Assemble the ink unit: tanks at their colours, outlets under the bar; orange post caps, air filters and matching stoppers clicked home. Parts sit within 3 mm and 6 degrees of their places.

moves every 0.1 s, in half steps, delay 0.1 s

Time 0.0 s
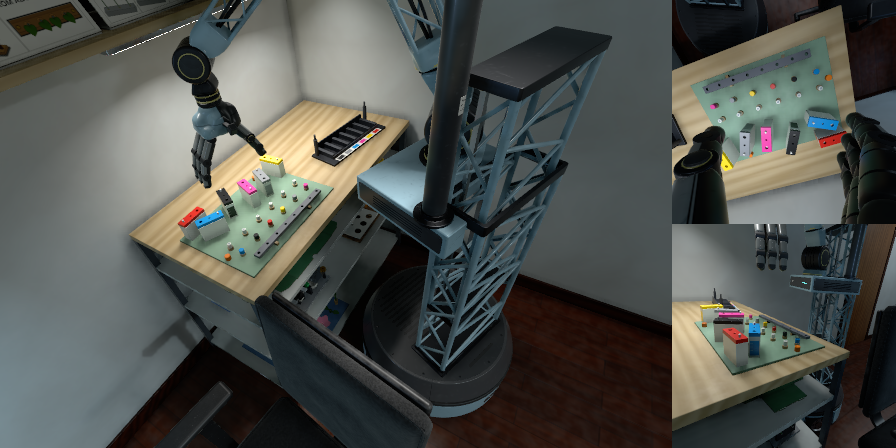C545 R413634455500600500421500439152t500408676i530590678m500590678r470590678e509501464

hold
Ri500503499r500503499
Ri500513494r500513494
Ri500520490r500520490
Ri500528482r500528482
Ri500522485r500522485
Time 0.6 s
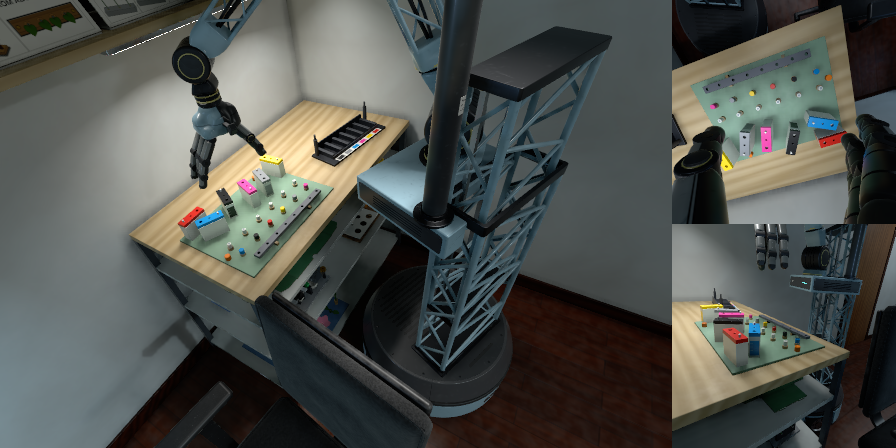C545 R413634455500600500421500439152t500408676i530605672m500590678r470605672e509501464

Ri500515489r500515489
Ri500508494r500508494
hold
hold
R494504499500498500500t500504500m500497500
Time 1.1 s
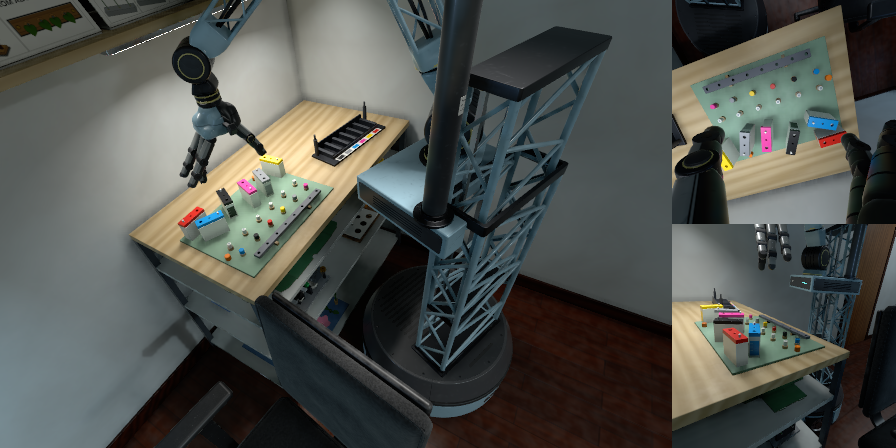C545 R413634455500600500421500439152t500407676i530624658m500590678r470624658e509501464

R484510499500496500500t500507500m500493500
R466522498500492500500t500510500m500490500
R446534496500488500500t500511500m500489500
R426544493500482500500t500510499m500490499
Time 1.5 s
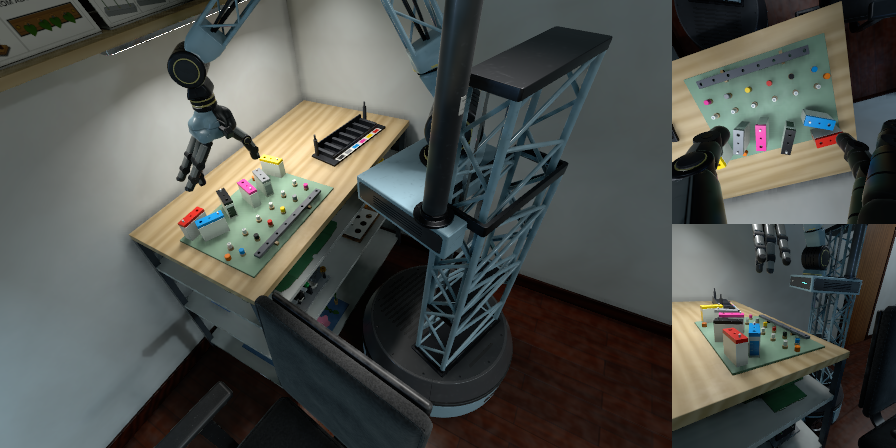C545 R408637455500600500423500436142t500416676i530623658m500581679r470623658e505503465

R414552493500480500500t500508499m500490499
R410556494500478502500t500507499m500490499
R410556494500478502500t500506500m500489500
R410556492500478502500t500507500m500494500
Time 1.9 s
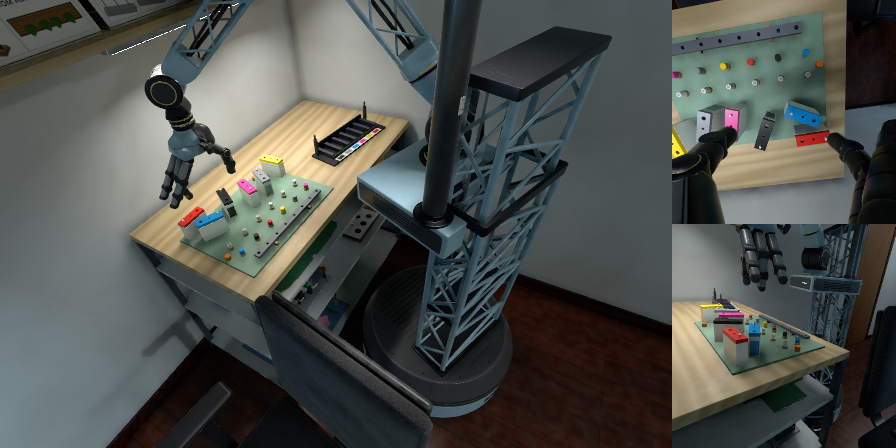C545 R390648454501600500434501425120t500425676i530623658m500569678r470623658e488514469

R410556492500478502500t500507500m500494500
R418554493499480504500t500508500m500495500
R432548496499484504500m500499500
R452538495502488502500t500505501i500499500m500487501r500499500
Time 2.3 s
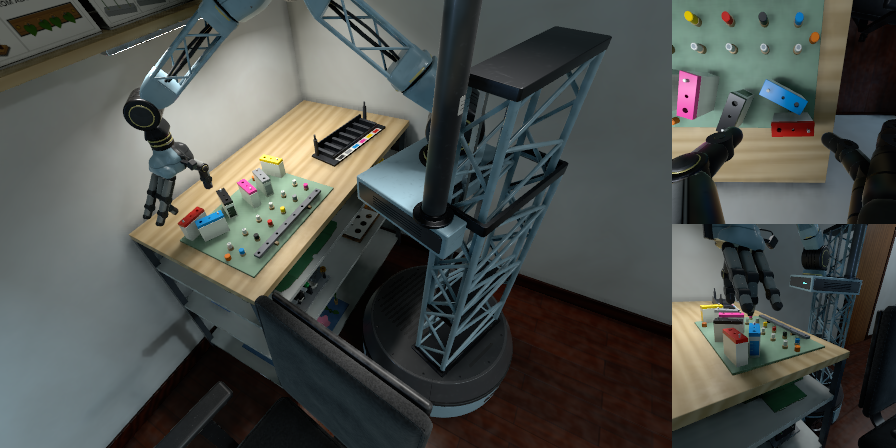C545 R372660452501600499446500416105t500433676i530623658m500561678r470623658e471530471

R468530498502492502500t500498500i500501499m500499500r500501499
R482520499t500501500i500502498r500502498
R492512501t500502500m500503500
R498504500t500504500i500505496m500502500r500505496
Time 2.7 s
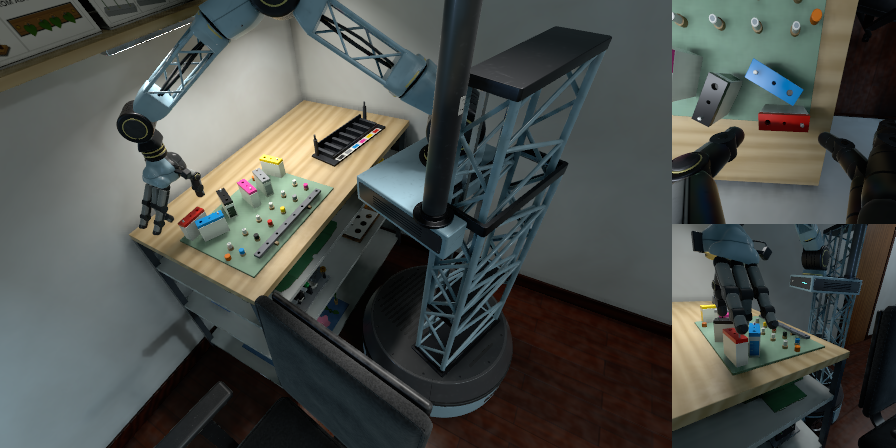C545 R366666451501600500450500414101t500434676i530621660m500558678r470621660e464538470

R500502500
Ri500503497r500503497
Ri500501499r500501499
hold
hold
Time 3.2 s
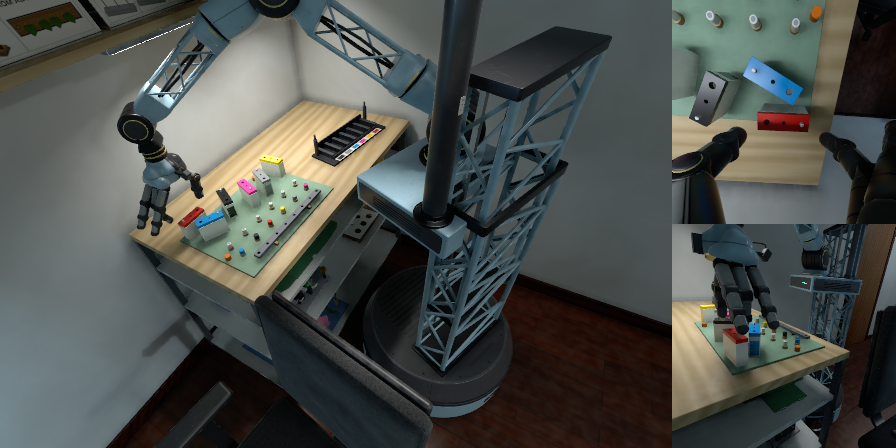C545 R366666451500600500450500414098t500437676i530625656m500559678r470625656e464539470

R502510498
R505522497500498500500
R507540495
R507550497t500502500m500498500
R504546499t500505500m500495500
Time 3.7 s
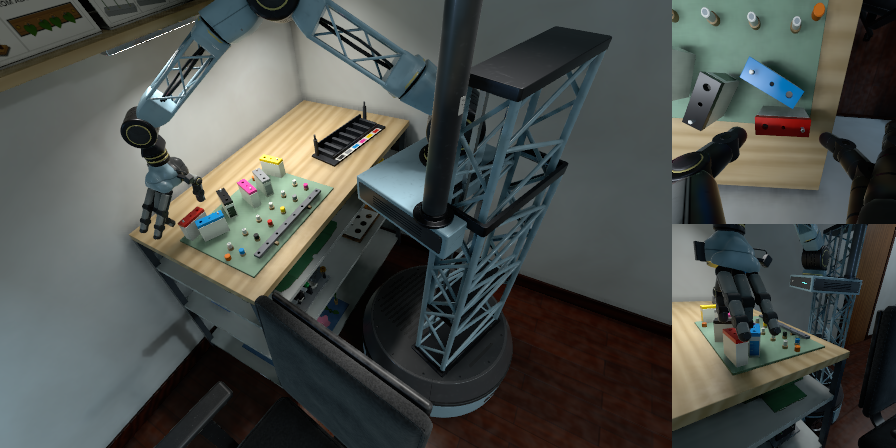C545 R366671451500600500450500413098t500437676i530625656m500559678r470625656e463540470

R502532498t500508500m500491500
R502516498t500511500m500495500
Rm500495500
Rt500498500i500499501m500496500r500499501
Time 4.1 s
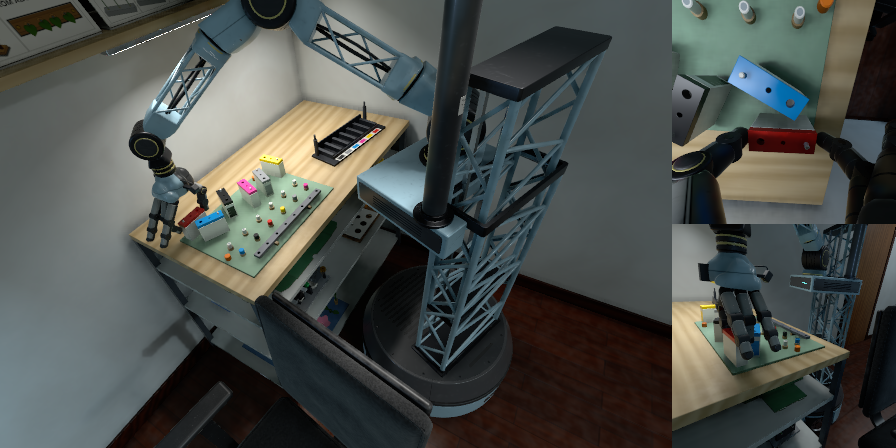C545 R367678450500600500451500413085t500444676i530625656m500552678r470625656e460544470

Rt500505499i500495504m500482498r500495504
Rt500516498i500493506m500466494r500493506
Rt500526496i500493506m500459490r500493506
R502496502t500522497i500492506m500468493r500492506
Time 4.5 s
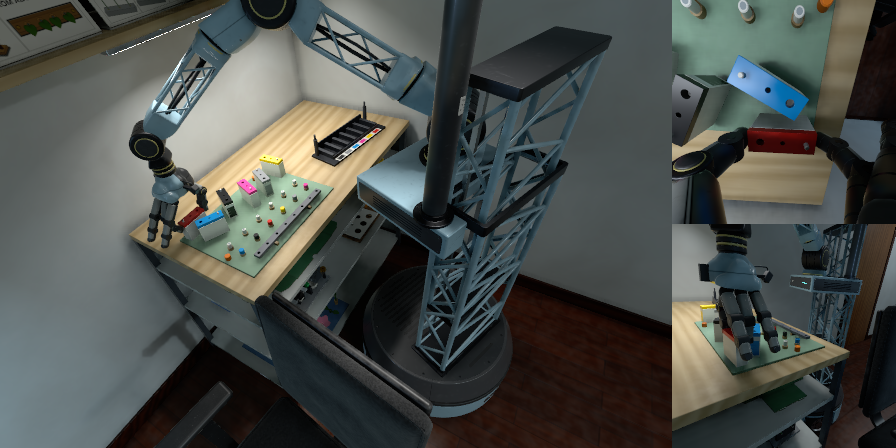C545 R367678450500600500451500413079t500445676i530621660m500547678r470621660e460544470

R500486502t500523497i500492506r500492506
R502468502t500519498i500492506m500474495r500492506
R507440505498502500500t500516499i500492505m500477497r500492505
R518418513498506500500t500514499i500492505m500480497r500492505
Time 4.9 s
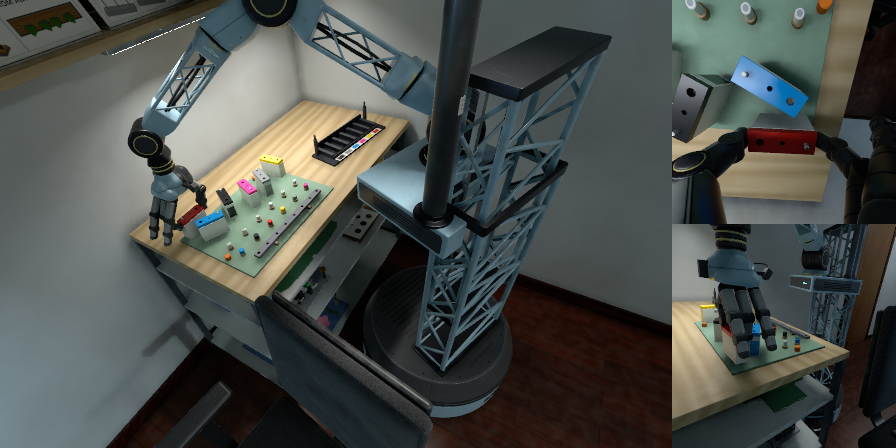C545 R367675451500600500450500413078t500445676i530612667m500547678r470612667e461542470

R541418534500514500500t500513499i500492505m500482497r500492505
R565438554498520498500t500512499i500492505r500492505
R581464567499526496500i500493504r500493504
R586482574499528496500i500496502r500496502
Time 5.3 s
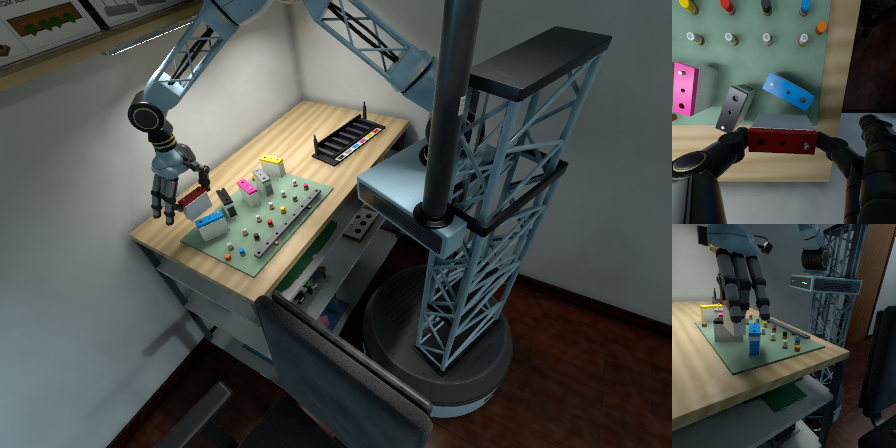C545 R375660457500600499443500418079t500445676i530603673m500548678r470603673e472530473

R590492573499530496500
R590494575497530495500t500513499i500498500r500498500
R590494575497528495500
R590494575496528497500i500497501r500497501
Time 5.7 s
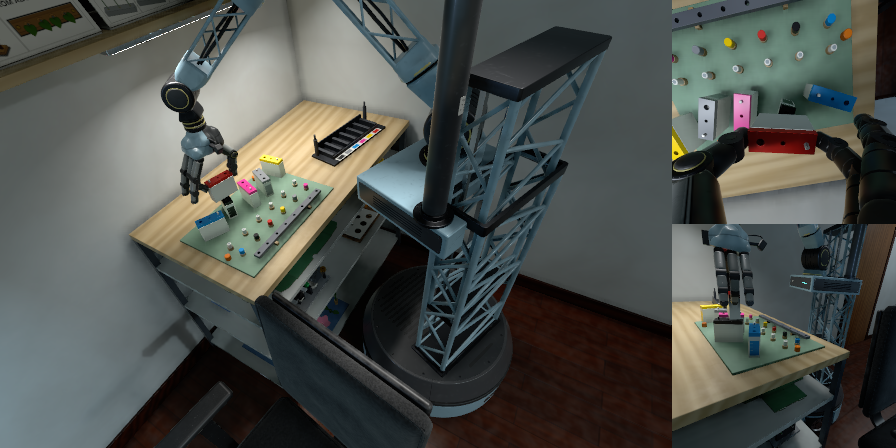C545 R394658472502600498427500432079t500445676i530599675m500548678r470599675e485519478

R590494575498530498500
R590492575499530496500
R590494573497528495500
R590494575496528497500
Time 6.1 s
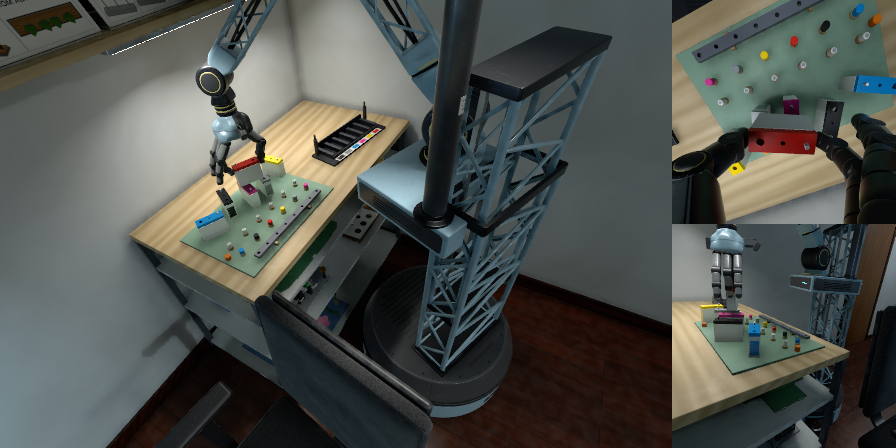C545 R412657488502600496414500449079t500446676i530596676m500548678r470596676e498511483

R590494577498528498500t500517498m500474495
R588494575498530498500t500526496i500501499m500461490r500501499
R590494573496530497500t500529495m500456488
R590492575496528497500t500530495i500499500r500499500
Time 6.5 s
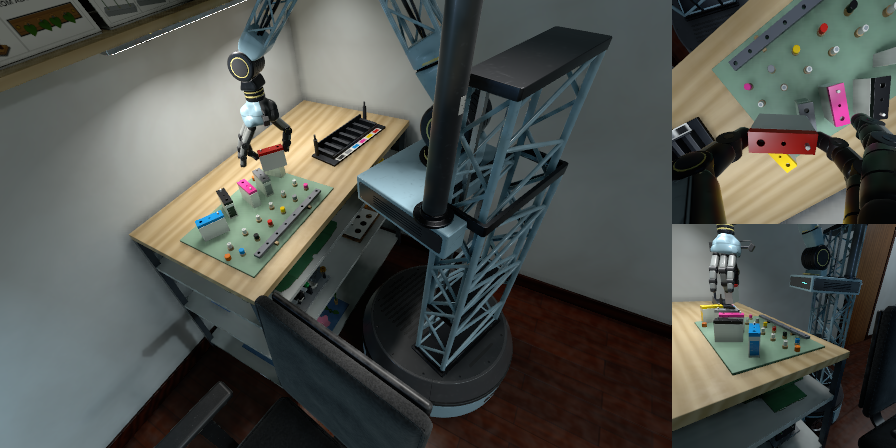C545 R431656504502600493405500468078t500446676i530596676m500548678r470596676e510506486

R590494575496528497500
R589494573498528498500
R590494575498530498500
R592492575496530497500
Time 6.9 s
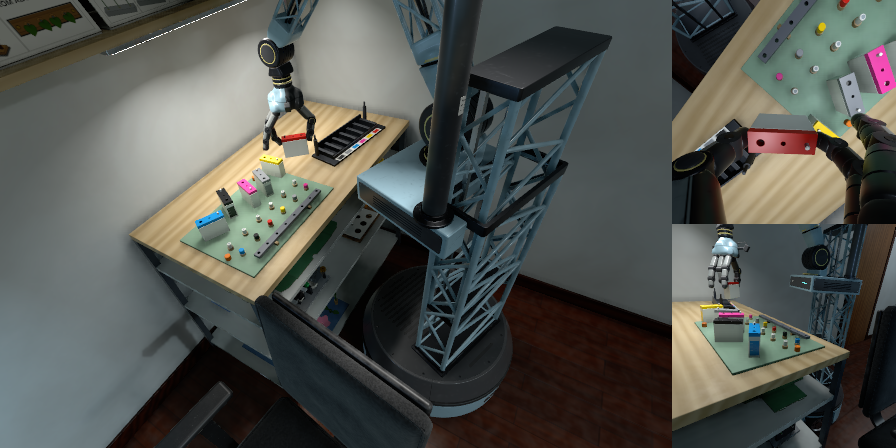C545 R450655519501600491401500489078t500446676i530595675m500548678r470595675e521502489

R590494575496528499500
R590496573498528500500
R590494573498528500500
R590494573498530500500
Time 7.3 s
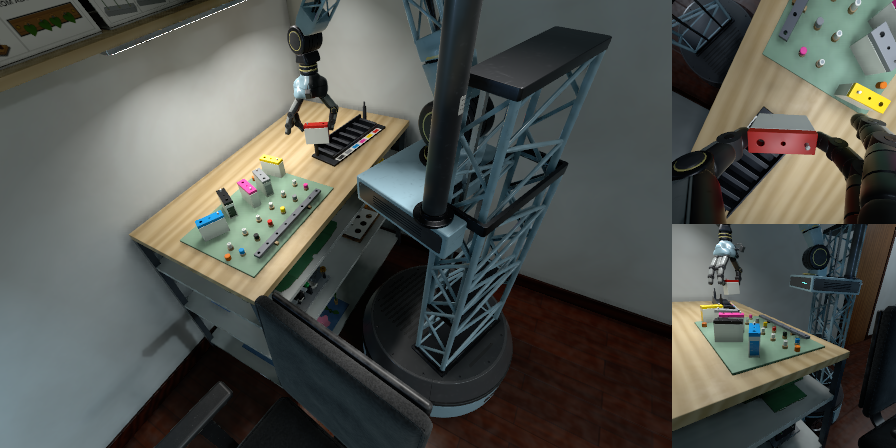C545 R469653535498599488401500510078t500446676i530595676m500548678r470595676e530500492

R590494575498530500500
R590494575498528500500
R590494575496528499500
R590494573496528499500
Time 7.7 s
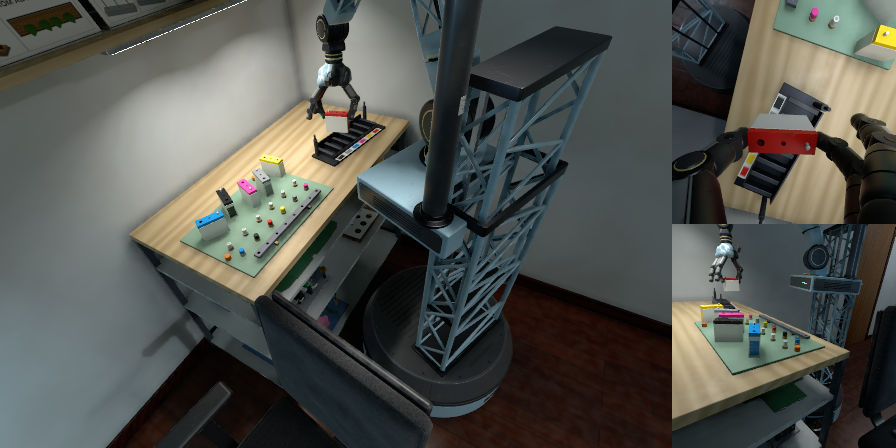C545 R488652550495599487405500531078t500446676i530595676m500548678r470595676e538499495

R590494573498530500500
R588496575498530500500
R584502578498528500500
R574514584498526500500
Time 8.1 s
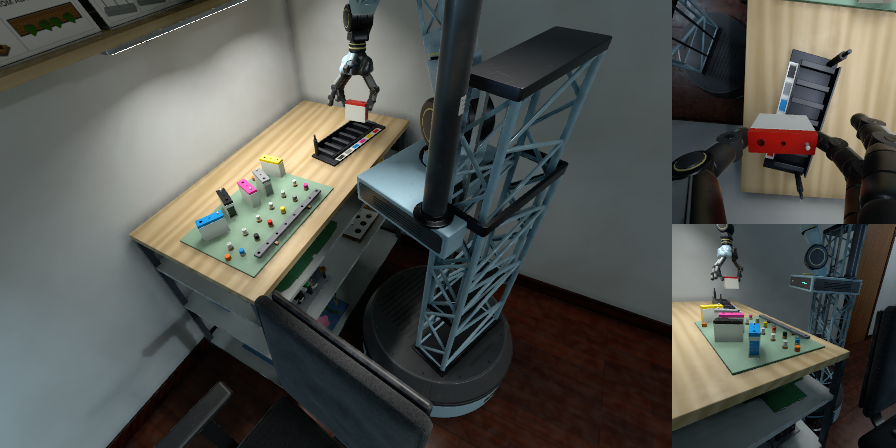C545 R507651566492599486414500551078t500446676i530595676m500548678r470595676e544500501

R549534588500522500500
R521552589500516500500
R496560577500508500500
R482558558e475548562
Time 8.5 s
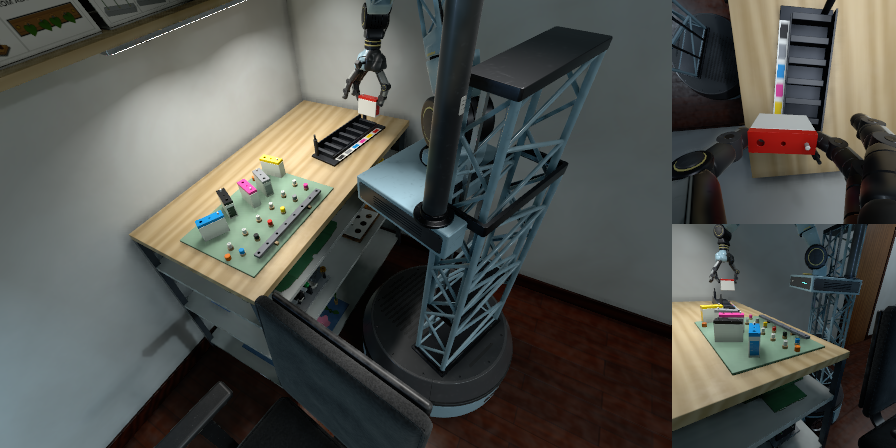C545 R518658584489598486423501564078t500446676i530595676m500548678r470595676e546508515

R479544539
R479532527
R489518516
R495510507
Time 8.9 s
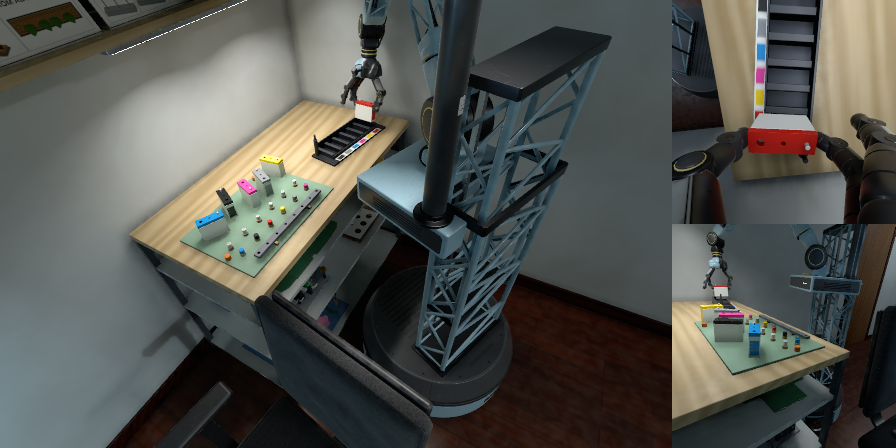C545 R514668594489598486424501565078t500446676i530595676m500548678r470595676e542516526

R497504504
hold
hold
R498498500
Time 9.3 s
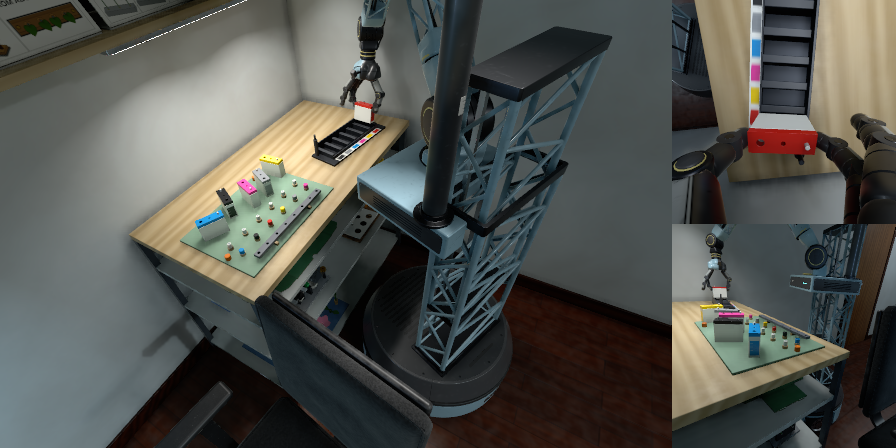C545 R514669595489598486424501565078t500446676i530595676m500547678r470595676e541518527

hold
hold
hold
R502502498502502502500
R503506494504502503500
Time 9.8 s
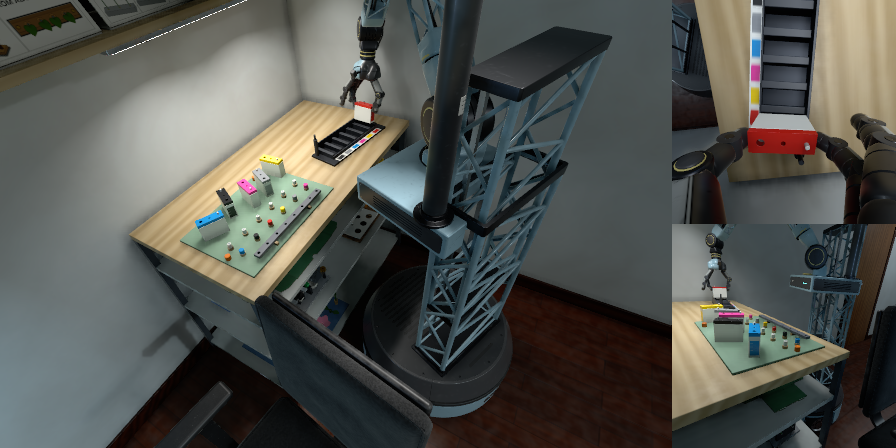C545 R514669595489598486424501565078t500446676i530595676m500547678r470595676e541518527

R501510496
R498512500
R500512502
R502510502
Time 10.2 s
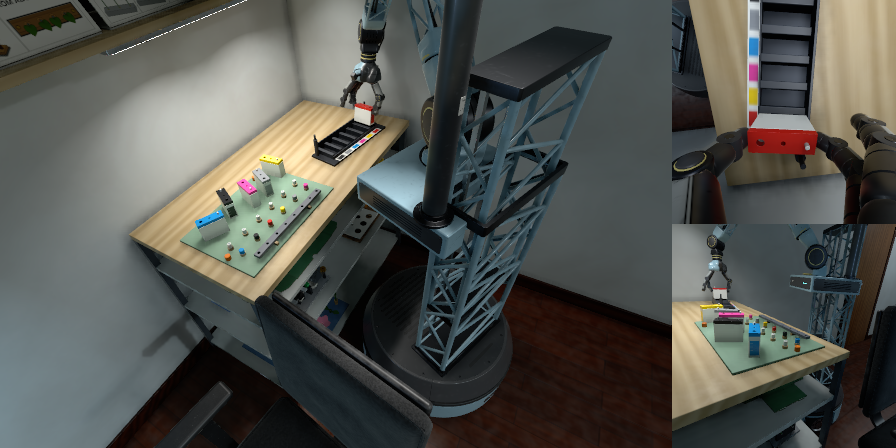C545 R514671594488599488424499565078t500446676i530595676m500547678r470595676e542518527

R503506505
R503504507502500500500
R500506500507500495500
R493512493512500490500
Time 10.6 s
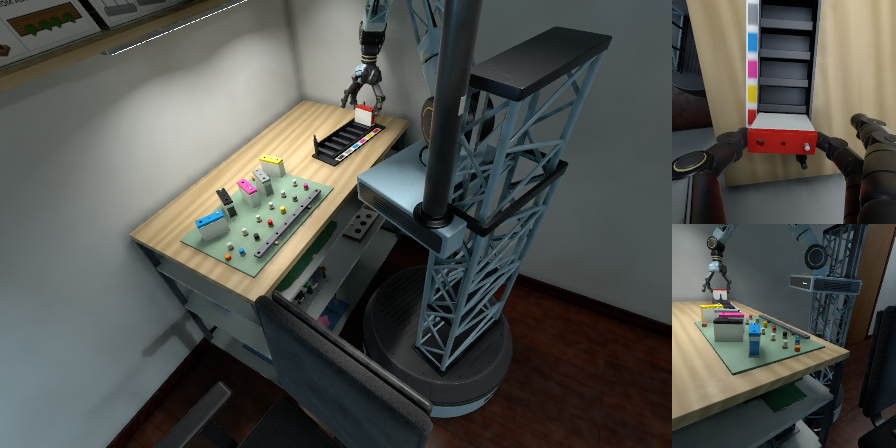C545 R515673595489599488424499566078t500446676i530595676m500547678r470595676e542519528

R490516488514500488500
R490516488514500488500
R494512491512500490500
R494508491510500492500
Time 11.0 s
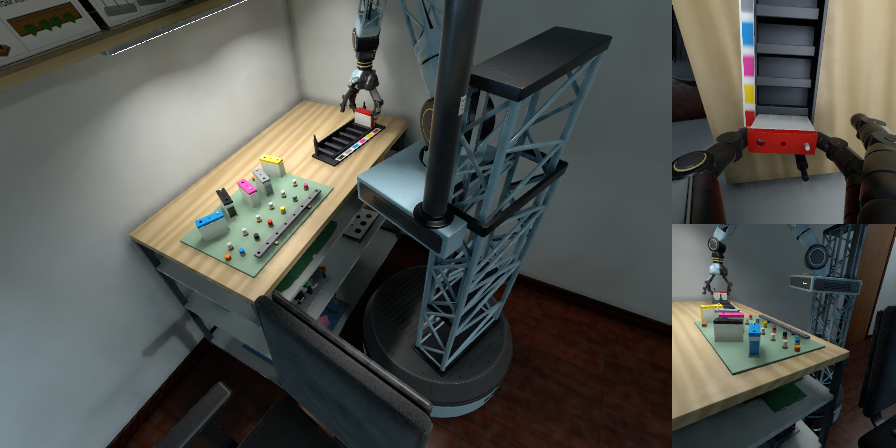C545 R513676593496600497424499566078t500446676i530595676m500547678r470595676e535518525

R497504495
hold
R500500500
hold
R500500500t500523497m500467493
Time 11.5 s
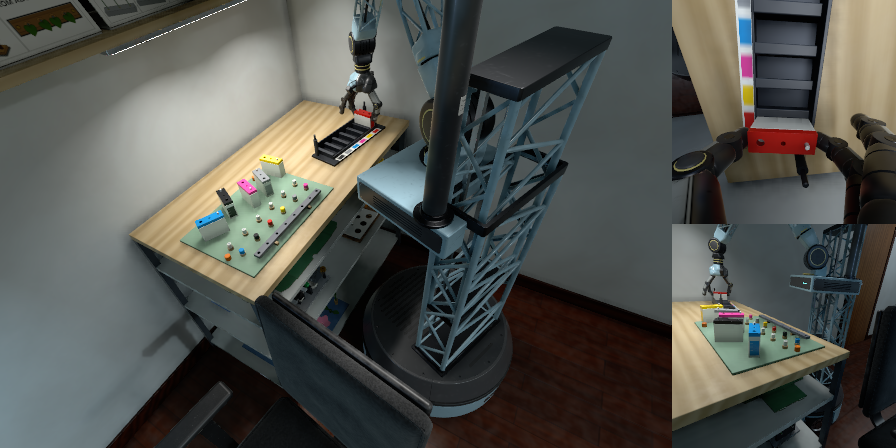C545 R512677593499600501425499566078t500446676i530595676m500547678r470595676e531517523

Rt500508500m500488499
R500502500t500499500m500500501
Rm500501500
Rt500499500
